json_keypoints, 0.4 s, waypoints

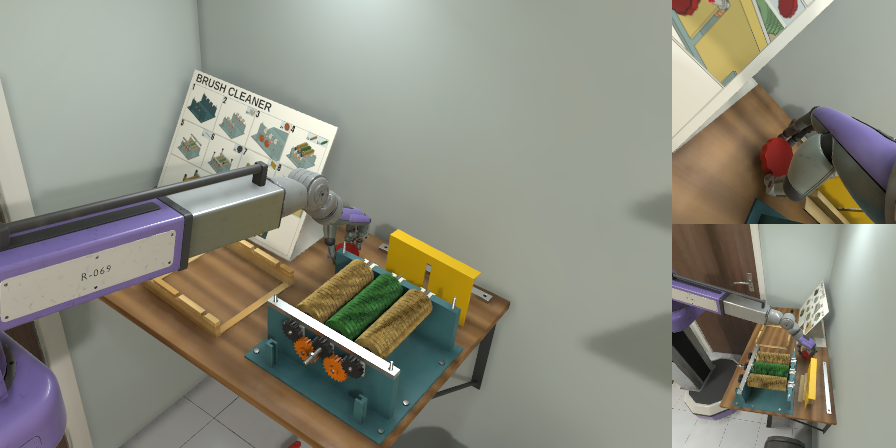R 812 -69 46, 0 -17 -99, 100 -1 0, 50, tips 15 13 122, 24 78 123, 6 78 123, -8 29 70, -16 30 60. Base. Camera -146 -721 955, 66 47 -59, 61 -79 5
{"arm": {"points": [811.5, -48.6, 164.5, 776.9, -69.1, 46.2, 846.4, -69.5, 46.3], "thumb": [14.9, 13.4, 122.3], "index": [23.7, 78.2, 123.3], "middle": [6.4, 77.6, 123.2], "ring": [-7.9, 29.2, 69.6], "little": [-16.3, 29.8, 59.9]}, "base": [0.0, 0.0, 0.000]}

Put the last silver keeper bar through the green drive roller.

{"arm": {"points": [776.8, -8.6, 153.0, 748.9, -29.2, 34.9, 803.8, -29.5, 34.8], "thumb": [15.9, 29.4, 119.3], "index": [22.7, 69.7, 122.3], "middle": [6.1, 69.1, 121.1], "ring": [-7.9, 28.4, 64.6], "little": [-16.6, 30.8, 57.7]}, "base": [0.2, 0.0, 0.000]}
